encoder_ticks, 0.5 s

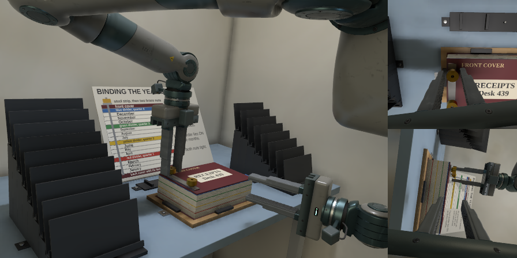R joints -29 16 -49 121 -101 -28 -2, 335 25 94, 93 37 -1, 1 0 100, 40. L joints 87 35 -110 116 -102 71 101, 509 149 98, 0 0 -100, 30 -95 0, 35. Torso joints 746. Base. Camera -177 580 383, 80 -57 -21, -56 -82 10
1715,2232,1485,3430,902,1727,2030,40,3038,2446,794,3366,883,2861,3193,35,746,0,0,2048

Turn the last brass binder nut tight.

1712,2230,1487,3435,909,1731,2020,40,3002,2457,848,3367,873,2903,3910,35,743,0,0,2048
